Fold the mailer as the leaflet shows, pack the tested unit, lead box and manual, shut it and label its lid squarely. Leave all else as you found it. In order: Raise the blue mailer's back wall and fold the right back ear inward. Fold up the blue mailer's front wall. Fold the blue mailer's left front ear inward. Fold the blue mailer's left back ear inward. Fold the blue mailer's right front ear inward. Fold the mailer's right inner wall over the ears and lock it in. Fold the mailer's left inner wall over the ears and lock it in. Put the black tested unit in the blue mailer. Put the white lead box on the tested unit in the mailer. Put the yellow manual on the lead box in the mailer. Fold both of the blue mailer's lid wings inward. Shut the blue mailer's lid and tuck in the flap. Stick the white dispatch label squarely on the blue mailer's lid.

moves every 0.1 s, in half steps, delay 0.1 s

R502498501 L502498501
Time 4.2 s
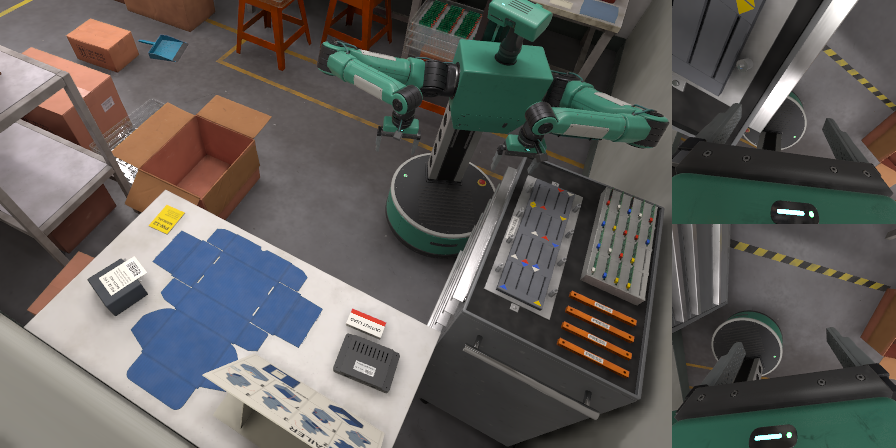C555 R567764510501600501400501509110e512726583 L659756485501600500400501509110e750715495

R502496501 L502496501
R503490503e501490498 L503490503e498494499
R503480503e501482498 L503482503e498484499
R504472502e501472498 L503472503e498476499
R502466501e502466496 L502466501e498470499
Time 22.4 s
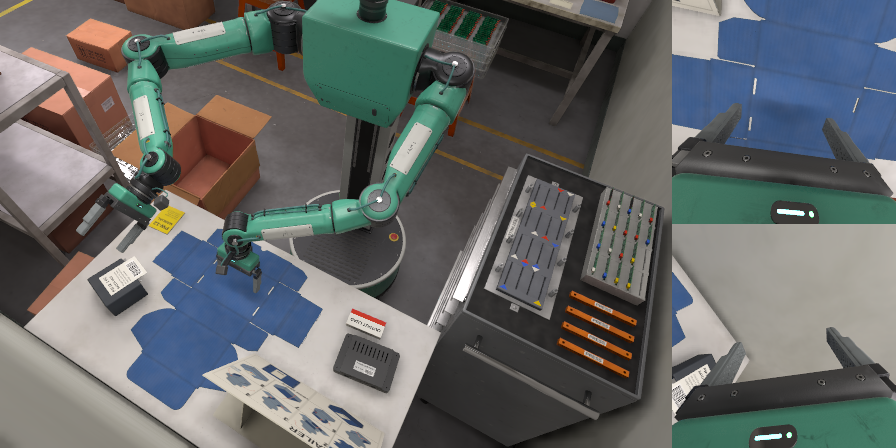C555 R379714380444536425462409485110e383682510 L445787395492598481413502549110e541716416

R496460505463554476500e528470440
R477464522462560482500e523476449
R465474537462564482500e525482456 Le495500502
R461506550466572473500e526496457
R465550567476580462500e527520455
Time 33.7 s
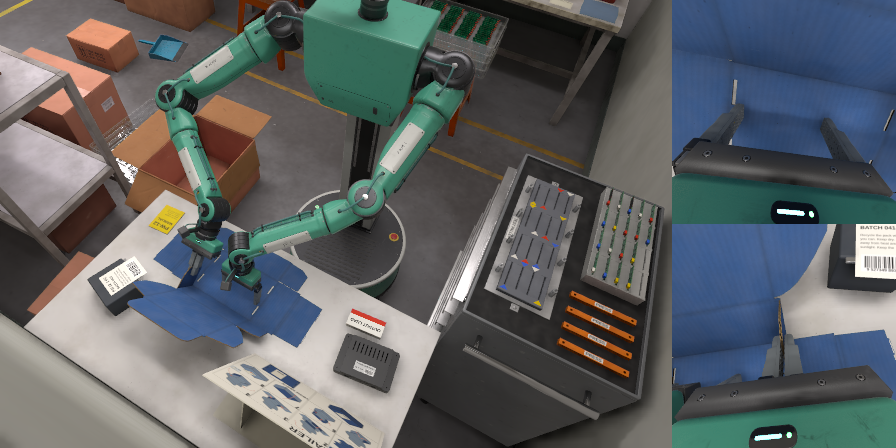C555 R408796406465575444415499552003e392722516 L443810396489598483414500551104e534726427

R533552537529494480500
R525540522523496484500
hold
R511514505
R509512504506496496500
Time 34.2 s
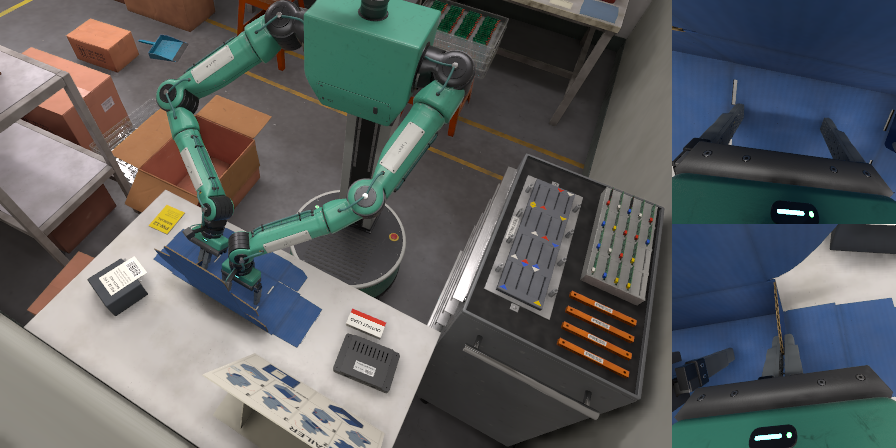C555 R412803413471583453414500551004e392723517 L443810396489598482414500551104e534726427

hold
R510516511506500496500
R513520519
R513520519505500498500
hold
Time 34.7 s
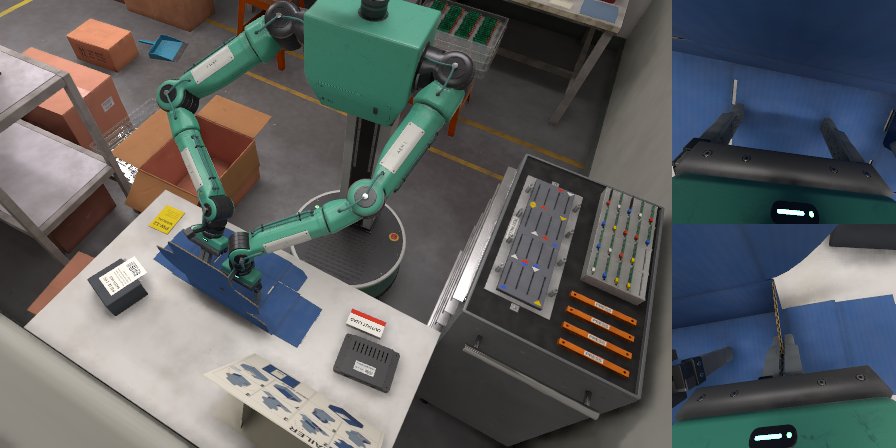C555 R413804414471583453415500552003e392723517 L443810396489598483414500551104e534726427

hold
hold
R505518503519498491507e503488475
R501526498530498483500e507484457
R497534492535500481500
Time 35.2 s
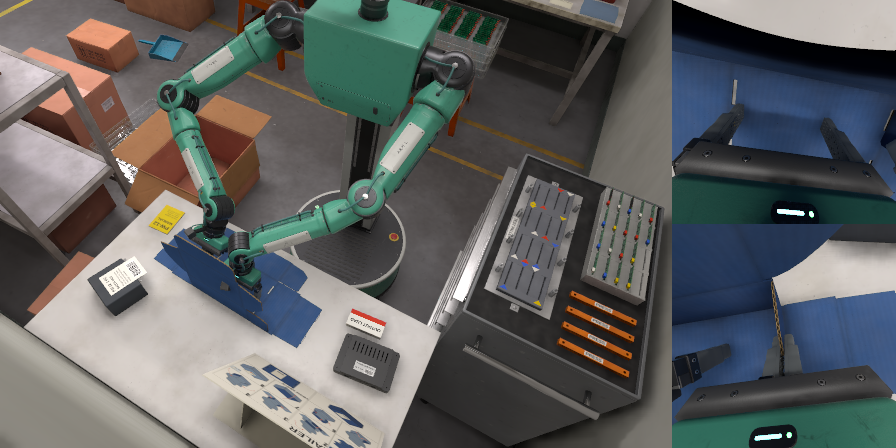C555 R413805414473585455415500552003e392723517 L443810396489598483414500551104e534726427

R492536488532500484500
R492538488526500488500
R491538491519500491500
R494528495
hold
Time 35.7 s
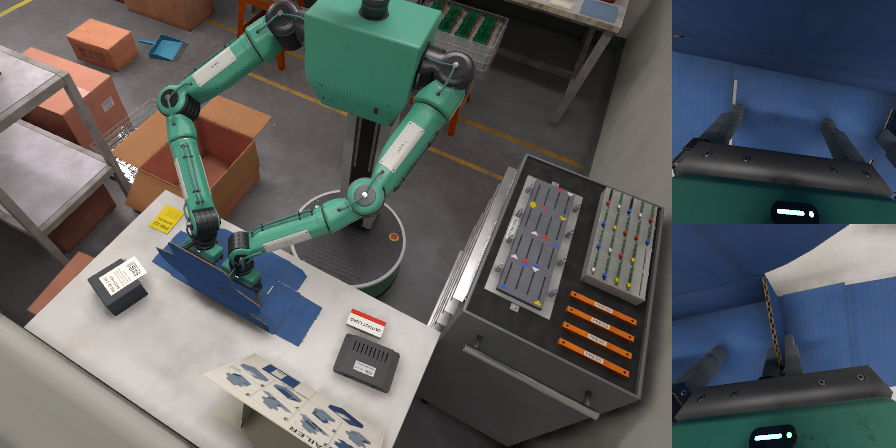C555 R413810413487596477414501552003e395721507 L443810395489598481413500549104e533726428

hold
hold
hold
hold
hold
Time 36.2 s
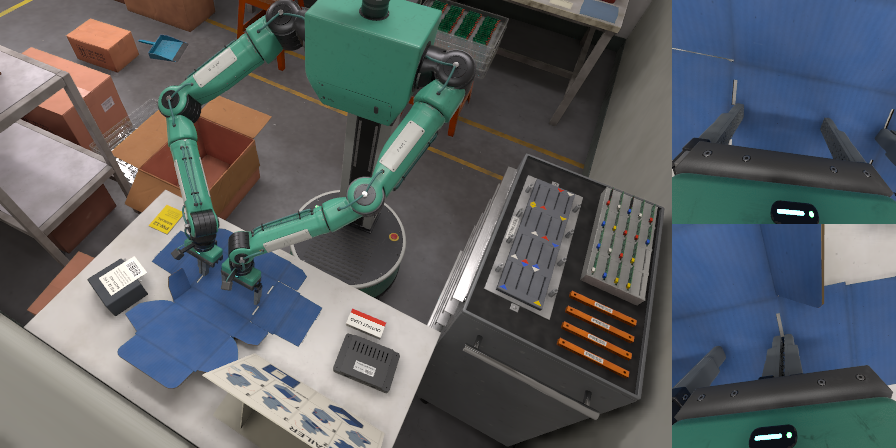C555 R413810413487597479414500552003e396721506 L443810395489598481413500549104e533726428

R494490493505498498490 L507526503
R493452490511496494540
R491424482514496489540e490458478 L507526503498500495500
R489418475515498487540
R482430459514498484540
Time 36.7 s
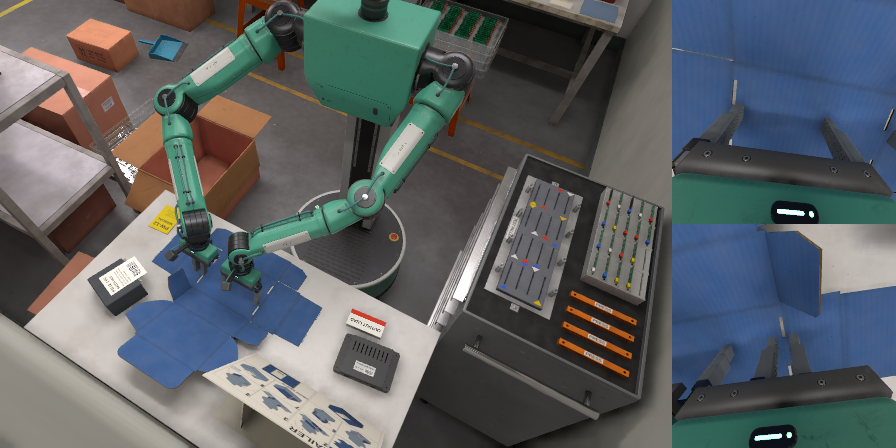C555 R412802411492598485413501550027e394716504 L443810395489598482413500549104e534726427

R472444445513498482540
R460460453511500481540
R454476470506500483525
R449506487501500487500
R453528496497500492500
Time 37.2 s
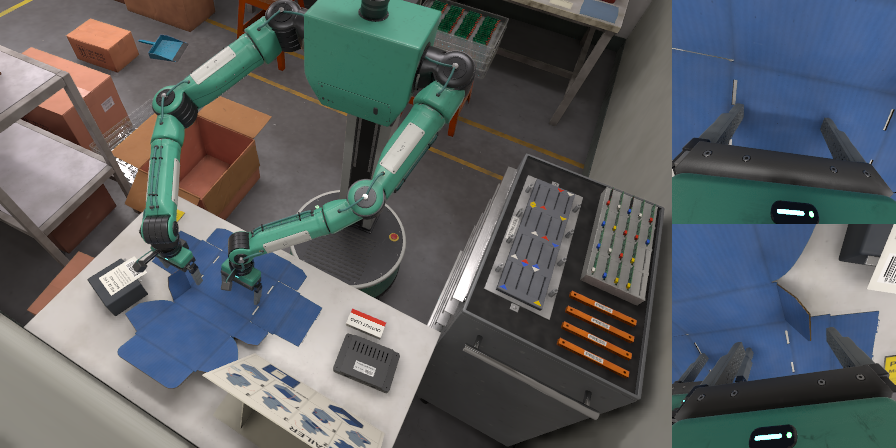C555 R404789400507600494413509549110e398711493 L443810395489598482413500549104e534726427

R485526493496500494500
R517506486495500491500
R536496479495500491500
R538494480495500491500
R538494480494500493500
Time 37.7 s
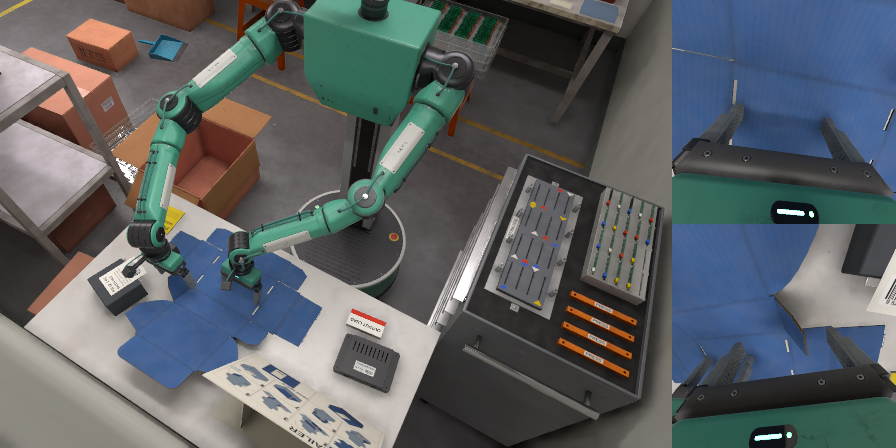C555 R401792397517598491415519549110e401714491 L443810395489598482413500549104e534726427

R535494481494500493500
R533496482496500494500e511500485
R533500482e514498480
R530506478
R525512479500500500460
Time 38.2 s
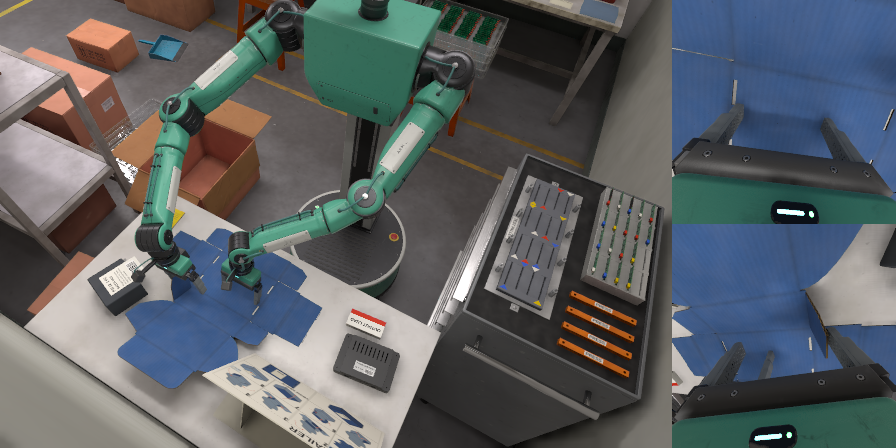C555 R410791392522597488416525548110e403714489 L443810395489598481413500549104e534726427

R506512492502500505460
R487512509506500511460
R476510518509500515460
R476510520509500515460
R477508520509500515463
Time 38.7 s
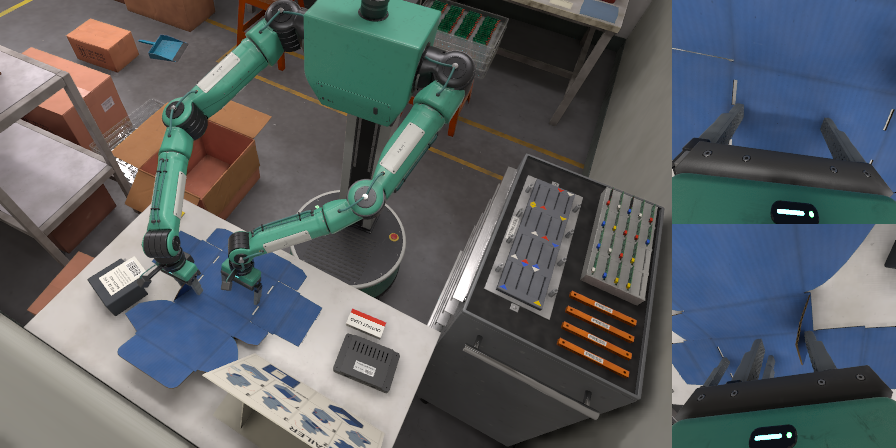C555 R410794392515599492414517549044e405714486 L443810395489598482413500549104e534726427

R476508520509500515500
R477512520510500516500
R480520519509500515500
R489520515507500508500
R495508506
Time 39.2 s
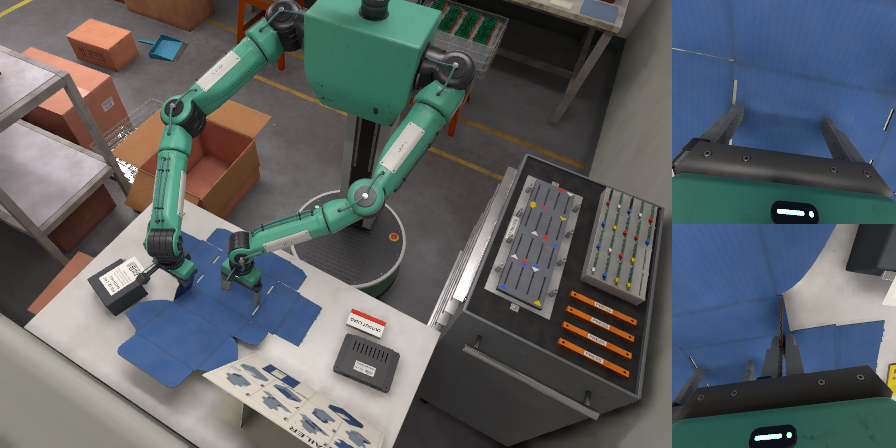C555 R404795396501600499413501549005e405713486 L443810395489598481413500549104e534726427

hold
hold
hold
L500500500500500500500
hold
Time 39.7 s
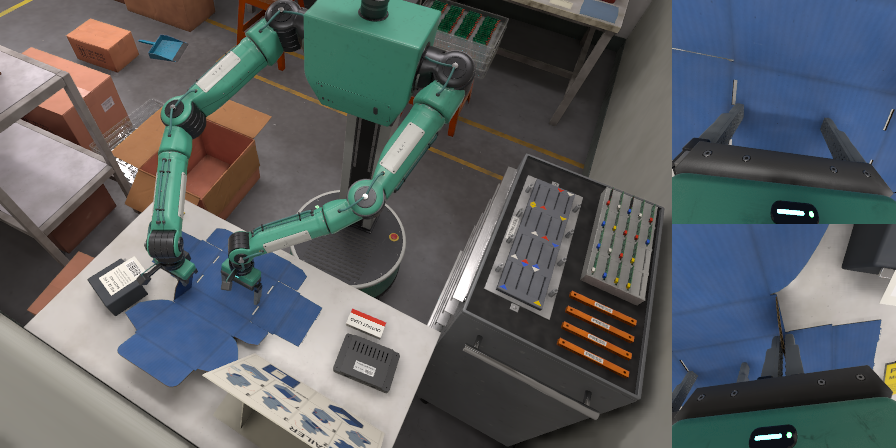C555 R404796397500600500413500550005e405713486 L443810395489598482413499549105e534726427

hold
hold
hold
L505500503
hold
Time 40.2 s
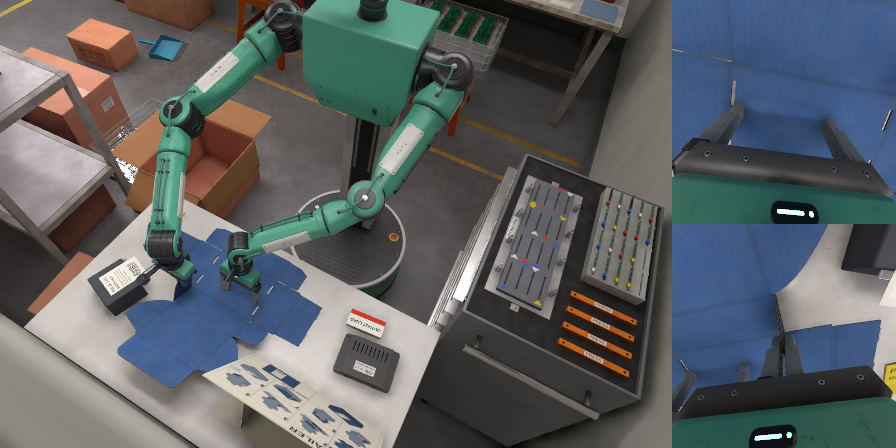C555 R403796397500600500413500550005e404713486 L442810395489598482413499549105e535726427

L507508503499500497500
R504498502 L513522506498500495500
R505498503499500502500 L515528507
R504500502 L515530507
hold
hold
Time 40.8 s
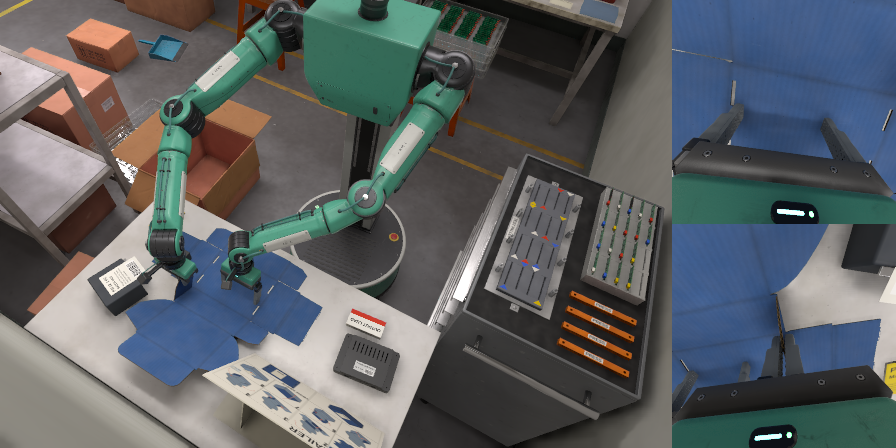C555 R404796397499600500413500550005e404713486 L443810396489597481413500549105e535726427

hold
hold
R500500500500500500495
hold
hold
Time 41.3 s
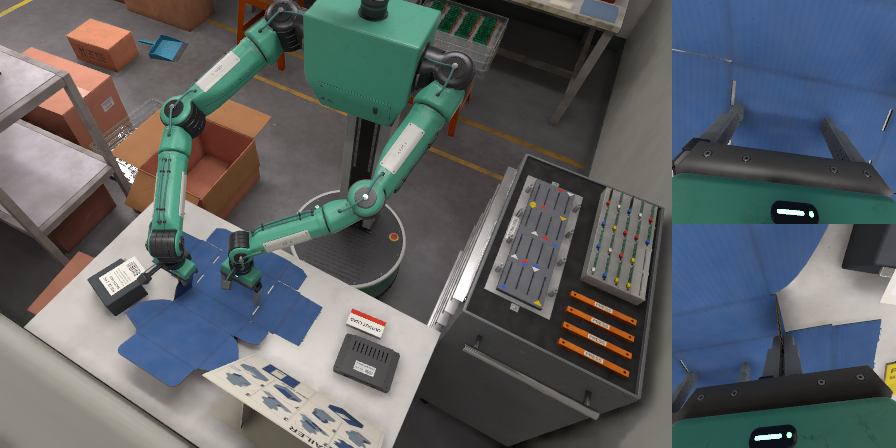C555 R404796397500600500413500550003e404713486 L443810396489597481413499549105e535726427

hold
R501498503497498501500
R505498509487498509500
R512498517475498517500
R514500522469498519500
R514502522470498517500
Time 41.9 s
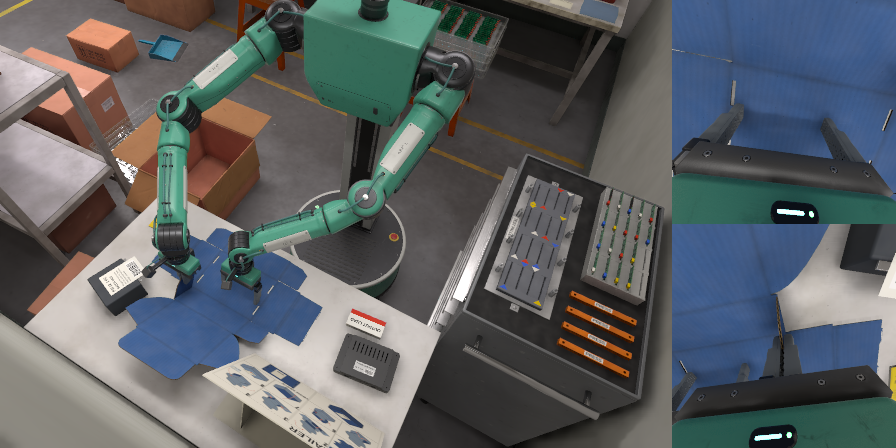C555 R404796398495600493413500550002e399713493 L443810396489597481413499549105e534726427

R515504520470498517500
R515506520470498517500
R516506518470498517500
R517508521472498518500
R522516528473496516500
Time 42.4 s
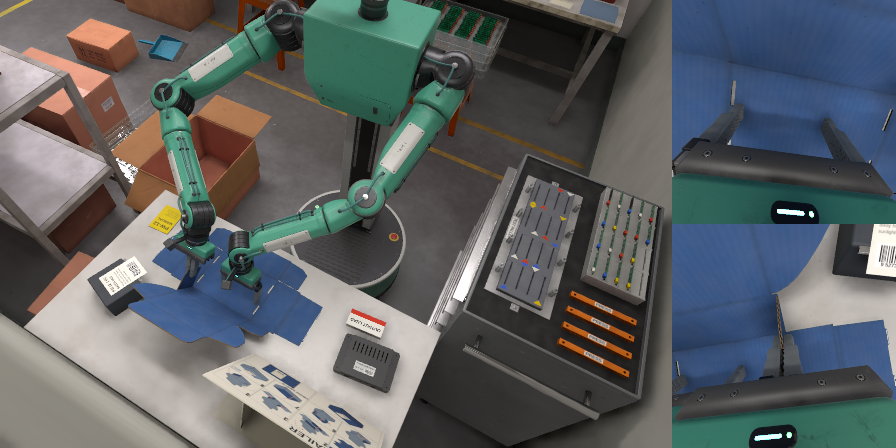C555 R407796404476588459413500550002e392716509 L443810396489598481413499549105e535726427

R527526537480496510500e498526537
R529540542505498498500e500510513
R530548540526498486500e502498490
R523542526528496487500
hold
